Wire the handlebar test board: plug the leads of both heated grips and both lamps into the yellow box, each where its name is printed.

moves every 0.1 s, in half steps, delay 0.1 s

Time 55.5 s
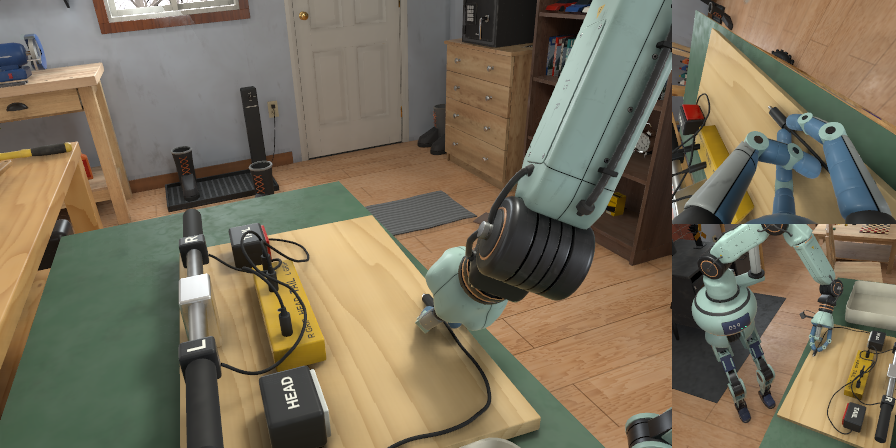C527 R526604386481571568519570432018t500528602i508506646m490506646e581487368

Ri492500497m508501497
Ri492501497
Ri492500497
hold
hold
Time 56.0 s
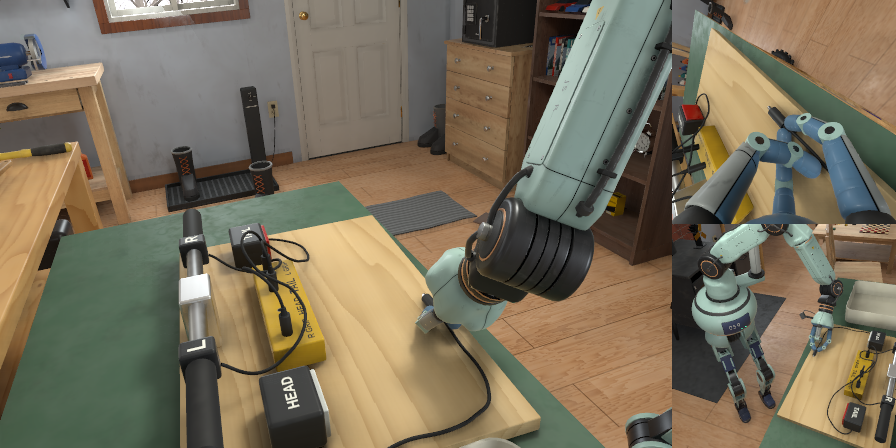C527 R526604386481571568519570432017t500528602i508505646m490506646e581487368

hold
hold
hold
Rt500500498i486492490m516491489
Ri486491490
Rt500500499i486493491m515493490
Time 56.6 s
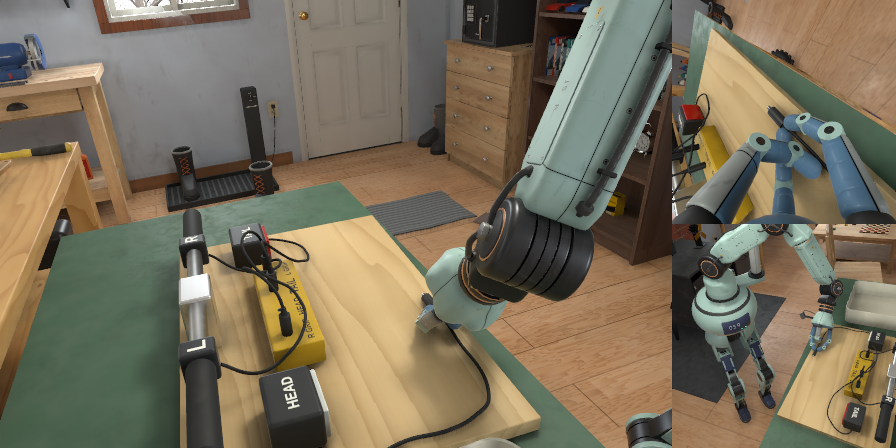C527 R526604386481571568519570432016t500528602i508504645m490505645e581487368

Rt500500501i486499493m514498493
Rm513500494
Rt500500502
Rt500500501i487500494
hold
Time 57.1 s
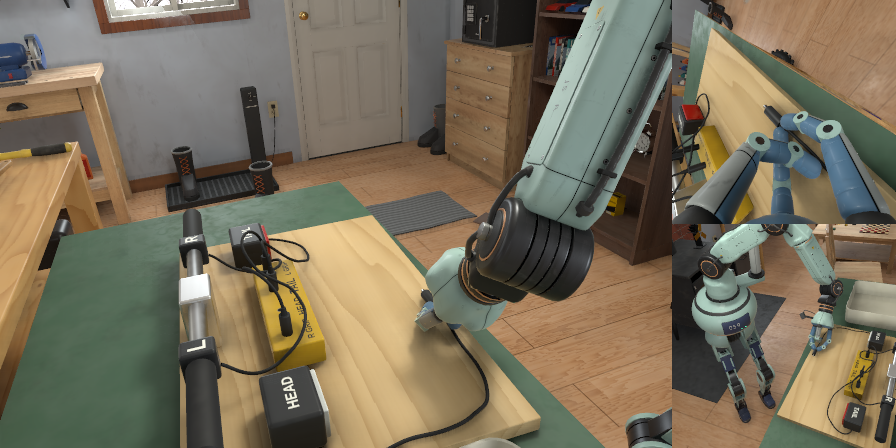C527 R526604386481571568519570432014t500528602i508500644m491501644e581487368

hold
hold
R499482501
R496462501497502503500
R487448501484508507500
R479442501473514509500
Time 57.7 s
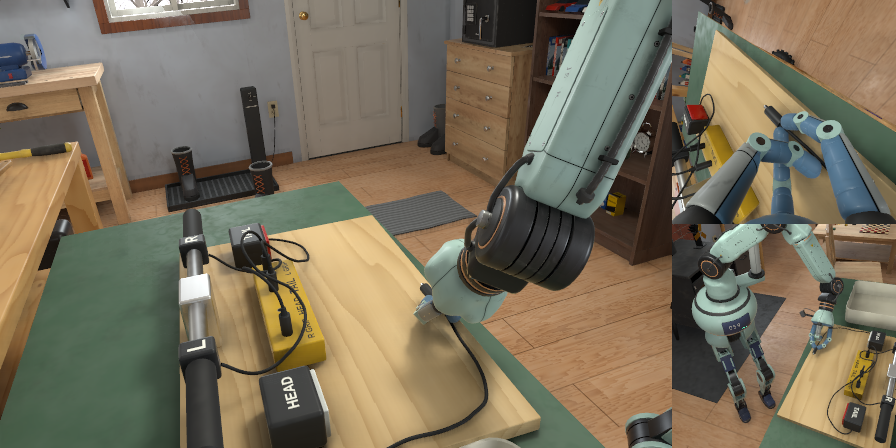C527 R526600386481571567518570431015t500529602i508500644m491501644e583484369

R470442504464520512500
R463448505457522513500
R459452504454522516500
R459460504456522515500
R459466504456522515500
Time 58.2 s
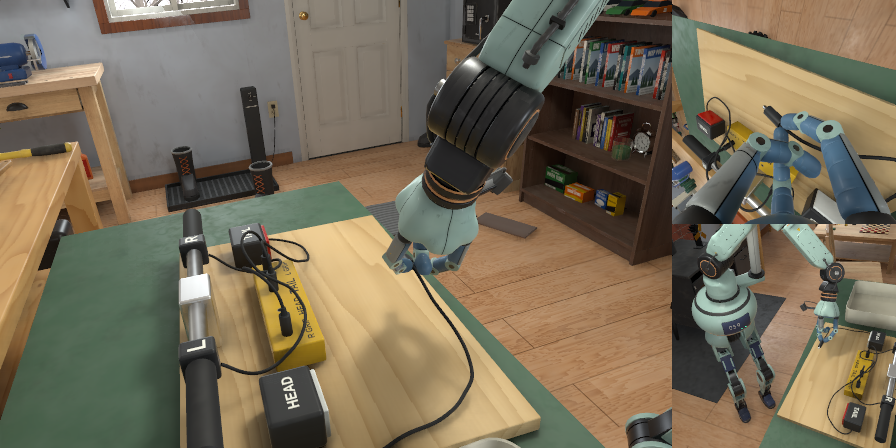C527 R517586386481588543497543410014t500528603i508500644m491501644e590472381

R457470505454522516500
R457474505454522516500
R459478504454522516500
R462482504456522515500
R460484505456522515500
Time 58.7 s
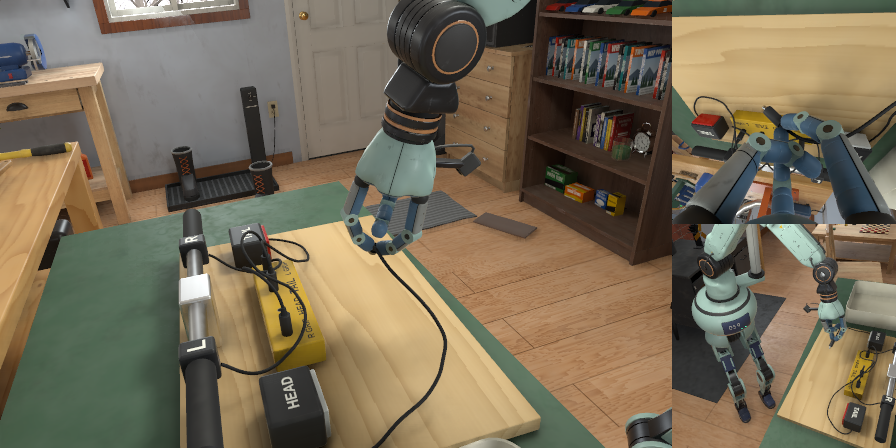C527 R506579386473596509473501404014t500529602i508500644m491501644e593468391

R459488504454524516500
R462492504454522516500
R462494504454522516500
R463498502454522516500
R466502502454522516500
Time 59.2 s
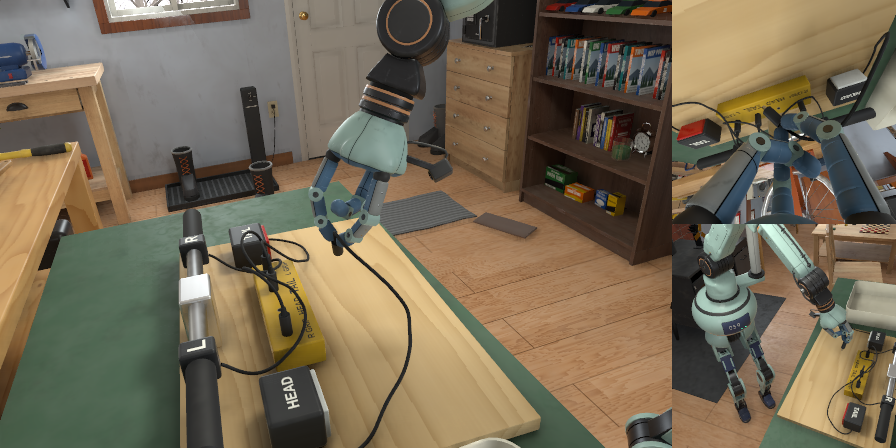C527 R494575386458588477456458421014t500528603i508500644m491501644e592469399

R467506501454522516500
R470512501456522518500
R476518501457522516500
R484534501466518514500
R492546500476512510500
